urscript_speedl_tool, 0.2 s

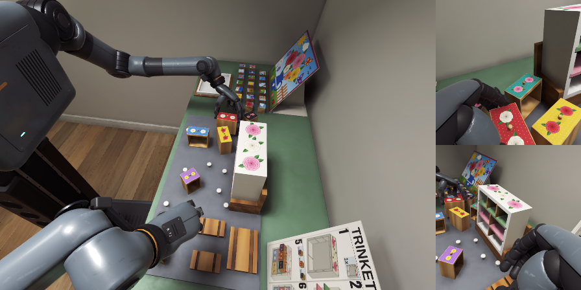R -84 479 182, -19 91 37, 89 0 45, 19, tips 17 29 123, 25 65 125, 6 65 125, -13 40 67. L 51 614 658, -10 87 -49, -98 0 20, 80, tips 16 0 124, 28 -97 125, 6 -96 124, -13 -42 58. Base. Camera 719, 1 77 64, 100 -2 0

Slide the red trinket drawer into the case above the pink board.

speedl(in_tool([0.000, 0.000, 0.000, 0.00, 0.00, 0.00]), a=5) # right
rq_move(205) # right
set_thumb([0.000, 0.000, 0.000]) # right
set_index([0.000, 0.000, 0.000]) # right
set_middle([0.000, 0.000, 0.000]) # right
set_ring([0.000, 0.000, 0.000]) # right
speedl(in_tool([0.012, -0.002, -0.020, 0.00, 0.00, 0.00]), a=5) # left
rq_move(82) # left
set_thumb([0.000, 0.000, 0.000]) # left
set_index([0.000, 0.000, 0.000]) # left
set_middle([0.000, 0.000, 0.000]) # left
set_ring([0.000, 0.000, 0.000]) # left
set_base([0.000, 0.000, 0.00])
